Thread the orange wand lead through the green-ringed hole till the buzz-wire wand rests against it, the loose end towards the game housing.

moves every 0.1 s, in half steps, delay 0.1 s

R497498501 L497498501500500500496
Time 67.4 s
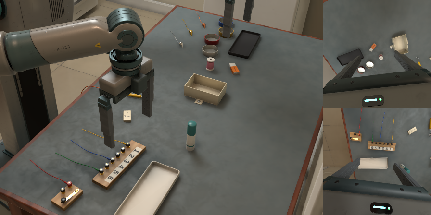C539 R485672446500600500559500581128e401616438 L565670571500600500441500419128e536615650

L487502496500498500500
L468506488500496500491
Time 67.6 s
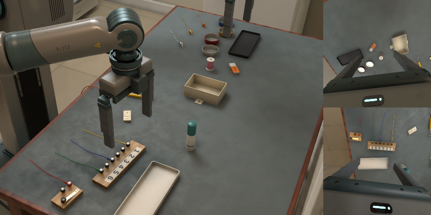C539 R485672446500600500559500581128e401616438 L565670571500600500441500419124e536615650

L441514475500494500500
L415520464500490500491
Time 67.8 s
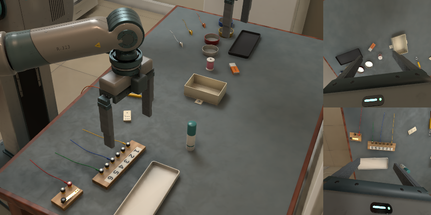C539 R485672446500600500559500581128e401616438 L563671570500600500442500419115e536615650

L393528455500488500500
L377532450500486500491e504498468
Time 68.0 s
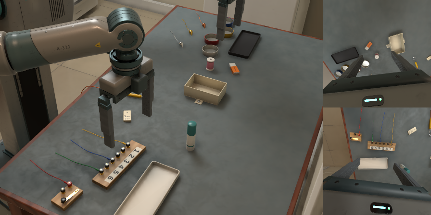C539 R485672446500600500559500581128e401616438 L554673566500600500445500417106e536615649

L370534446500484500500
L366534445499484502491
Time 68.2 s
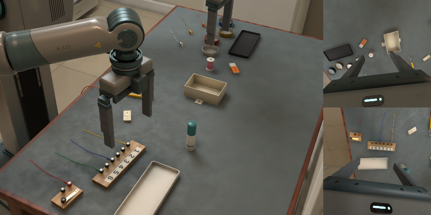C539 R485672446500600500559500581128e401616438 L547675563501600500447501415097e536615647

L363534444499484502500
L362534445499484502491
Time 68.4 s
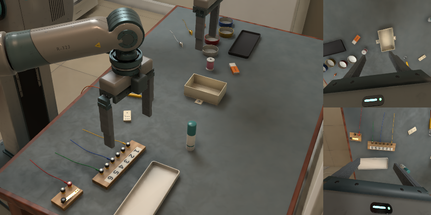C539 R485672446500600500559500581128e401616438 L537678558501600500451501413088e537614644

L364534446499484502500e503498423
L366536447499484502492e501498416
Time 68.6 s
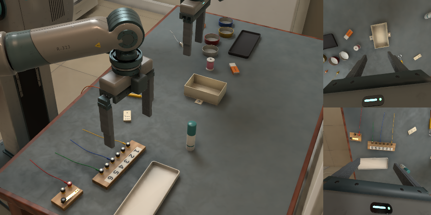C539 R485672446500600500559500581128e401616438 L526681554501600500455501411079e537614639

L368540447499486502500e499496411
L372546447499486502493
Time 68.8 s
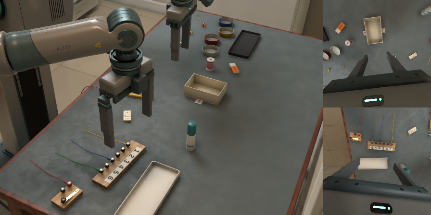C539 R485672446500600500559500581128e401616438 L516684550501600500459501409071e537614633

L377552450499488502500
L383556452499488502485
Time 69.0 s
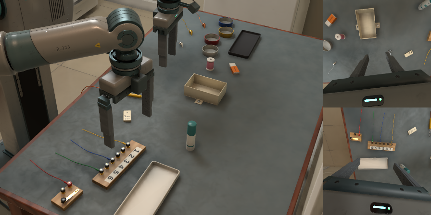C539 R485672446500600500559500581128e401616438 L504689544501600501463501407064e537614622

L390556456497490501500
L403554463498490499500
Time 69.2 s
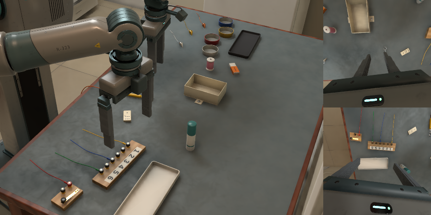C539 R485672446500600500559500581128e401616438 L497692541500600501465501406049e536614618

L420546468498492499500
L438538476
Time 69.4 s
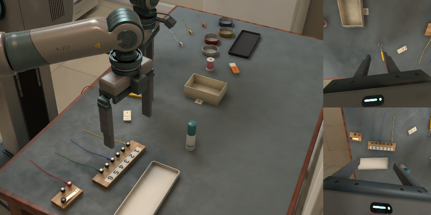C539 R485672446500600500559500581128e401616438 L490697538501600500468501405049e535616610

L457526484499496502500
L475514492
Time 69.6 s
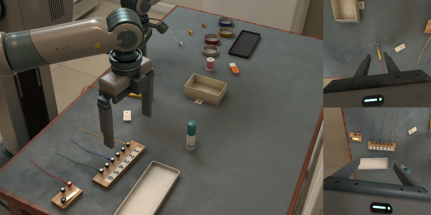C539 R485672446500600500559500581128e401616438 L484700536501600500470501405049e534618603

hold
hold
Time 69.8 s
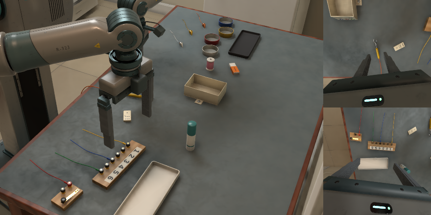C539 R485672446500600500559500581128e401616438 L483701536500600500470500405049e534619602

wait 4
L499498504
hold
hold
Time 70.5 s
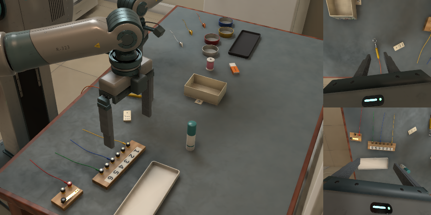C539 R485672446500600500559500581128e401616438 L483701536500600500470500405049e534619602

hold
L500510500500496500497
L502524501500492500500
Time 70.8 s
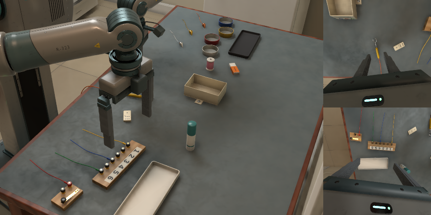C539 R485672446500600500559500581128e401616438 L483701536500600500470500405049e534619602

L502540501500490500497
L502548501498490499497
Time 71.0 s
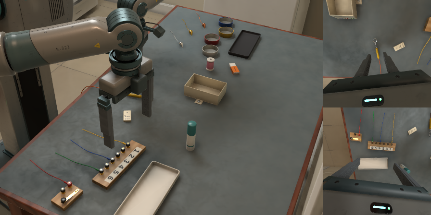C539 R485672446500600500559500581128e401616438 L483702535500600500472500404046e534620602

L500550500498492499497e504532495
L500546500498496499497e501528492
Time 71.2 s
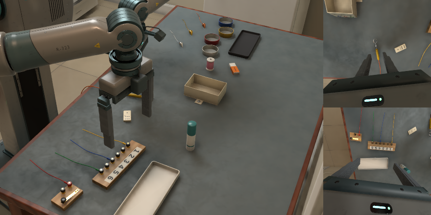C539 R485672446500600500559500581128e401616438 L483706535500600500474500403043e534622601

L499542502500498500497
R497498501 L499536502500500500497
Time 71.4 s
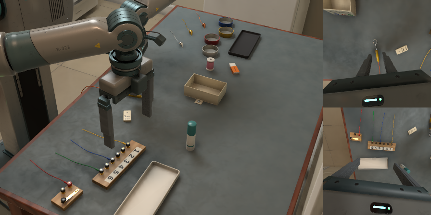C539 R485672446500600500559500581128e401616438 L484710535500600500476500403040e534624601

L499528502500500500497
L499520502500500500497
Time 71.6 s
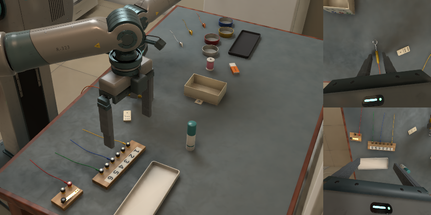C539 R485672446500600500559500581128e401616438 L484713535500600500476500403037e534626600

L499512502500500500497
L499506502500500500497
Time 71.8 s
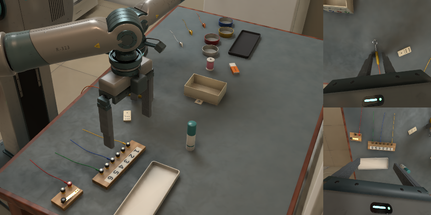C539 R485672446500600500559500581128e401616438 L483715535500600500476500403033e534628600

L499502502498500499497
L499500502498500499497
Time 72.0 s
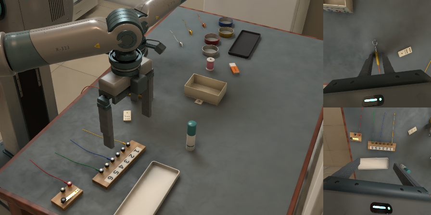C539 R485672446500600500559500581128e401616438 L484716535500600500476500403030e534628600

L499498502500500500497
L499498502500500500497
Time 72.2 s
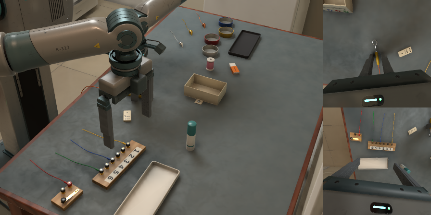C539 R485672446500600500559500581128e401616438 L484716535500600500476500403027e535628600

L499498502500500500497
L499498502500500500497
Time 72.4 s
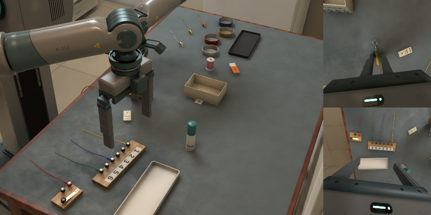C539 R485672446500600500559500581128e401616438 L484716535500600500476500403025e535628600

L499498502500500500497
L499498502500500500497
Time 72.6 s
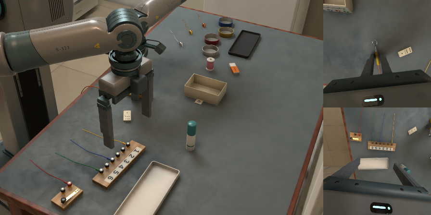C539 R485672446500600500559500581128e401616438 L484716535500600500476500403022e535628600

L499498502500500500497
L499498502500500500497
